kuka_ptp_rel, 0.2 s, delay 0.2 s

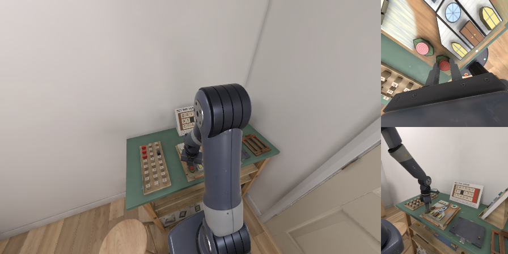R joints 4 28 113 0 39 29, 394 -25 54, 0 0 -100, -55 -84 0, 27. Torso joints 517. Base. Camera 19 124 702, 71 -27 -65, -35 -94 0

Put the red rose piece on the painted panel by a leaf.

PTP_REL {A1 -0.01, A2 -0.17, A3 0.20, A4 -0.05, A5 -0.29, A6 5.32}
GRIP(0.0)
